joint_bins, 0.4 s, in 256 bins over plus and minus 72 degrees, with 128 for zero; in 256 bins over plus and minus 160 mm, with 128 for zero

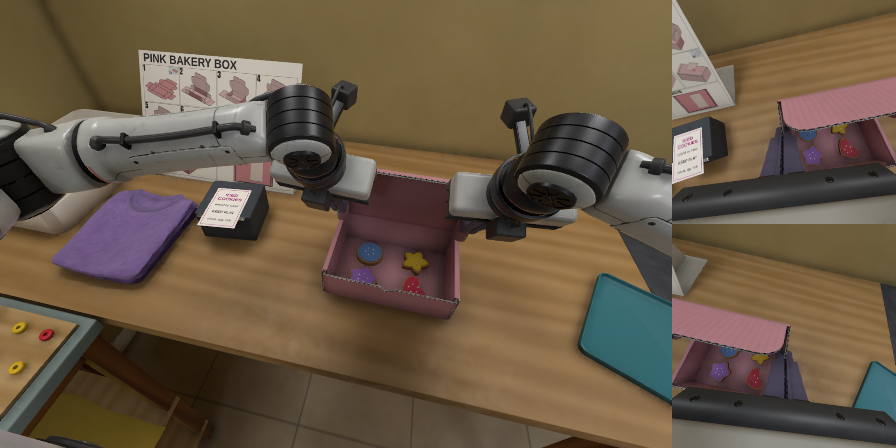R joints 72 33 -70 113 48 -94 67, 537 -110 1008, 54 2 -84, 7 -100 2, 2. L joints 80 34 -80 112 53 -88 71, 540 107 1006, 54 -3 -84, -7 -100 -1, 2. Torso joints 405. Base. Head 13 46. Camera 148 19 1375, 67 16 -72, 23 -97 0

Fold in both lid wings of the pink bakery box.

117 129 113 147 86 127 156 0 119 128 112 147 85 122 161 0 128 128 128 128 128 128
